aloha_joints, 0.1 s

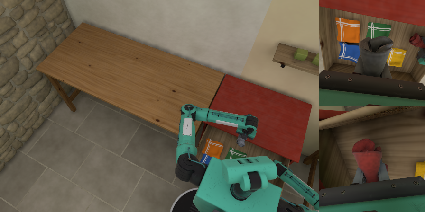R joints 38 51 -79 108 25 -62 160, 509 -256 700, 41 0 -91, -91 0 -41, 23. L joints 70 23 -78 108 74 -99 82, 500 26 951, 0 0 -100, -1 -100 0, 24. Torso joints 668. Base. Camera -273 174 2385, 45 27 -85, 47 -88 -4
[1.230, 0.400, -1.359, 1.890, 1.288, -1.730, 1.423, 0.22, 0.660, 0.894, -1.380, 1.885, 0.441, -1.075, 2.790, 0.20, 0.668, 0.000, 0.000, 0.000]

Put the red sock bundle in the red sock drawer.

[1.231, 0.400, -1.358, 1.890, 1.289, -1.731, 1.425, 0.20, 0.601, 0.873, -1.326, 1.849, 0.413, -1.058, 2.762, 0.18, 0.667, 0.000, 0.000, 0.000]
